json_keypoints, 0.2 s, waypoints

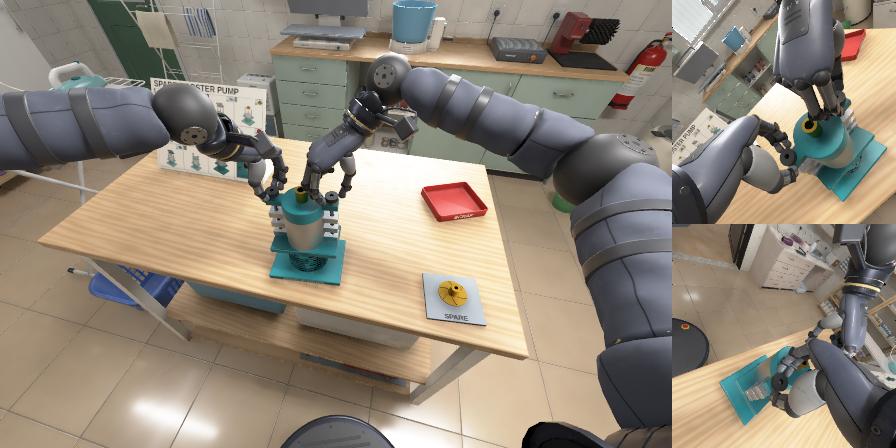R 525 -43 239, 0 -1 -100, -21 98 -1, 29, tips 16 25 124, 23 68 125, 7 69 126, -10 41 57, -22 41 52. L 554 79 239, 0 1 -100, -85 53 1, 29, tips 17 -25 124, 24 -69 125, 6 -69 125, -10 -41 57, -22 -41 52. Base. Head -6 48. Camera 129 -8 589, 67 -7 -74, -11 -99 0
{"right": {"points": [525.3, -41.7, 359.3, 530.5, -66.5, 239.5, 520.1, -18.6, 239.2], "thumb": [16.1, 24.7, 124.2], "index": [23.0, 68.1, 125.5], "middle": [6.6, 69.2, 125.6], "ring": [-10.0, 41.1, 56.7], "little": [-21.6, 41.2, 51.7]}, "left": {"points": [555.0, 77.4, 359.0, 533.7, 91.7, 239.3, 575.1, 65.7, 238.8], "thumb": [16.8, -25.1, 124.0], "index": [23.6, -68.7, 125.1], "middle": [6.1, -69.4, 125.3], "ring": [-9.9, -41.2, 57.0], "little": [-22.2, -40.8, 51.9]}, "base": [0.0, 0.0, 0.000], "head": [-0.110, 0.832]}

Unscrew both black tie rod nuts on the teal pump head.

{"right": {"points": [525.5, -42.6, 360.2, 522.1, -69.1, 240.2, 528.9, -15.8, 240.2], "thumb": [15.3, 23.0, 124.2], "index": [22.8, 71.4, 125.6], "middle": [6.6, 71.3, 125.5], "ring": [-10.0, 40.1, 62.3], "little": [-21.6, 39.2, 57.7]}, "left": {"points": [555.3, 79.0, 359.9, 538.5, 99.5, 239.9, 570.6, 57.4, 239.9], "thumb": [14.8, -23.2, 124.0], "index": [23.7, -70.4, 125.2], "middle": [6.1, -71.3, 125.3], "ring": [-9.9, -40.4, 62.7], "little": [-21.1, -39.9, 54.6]}}
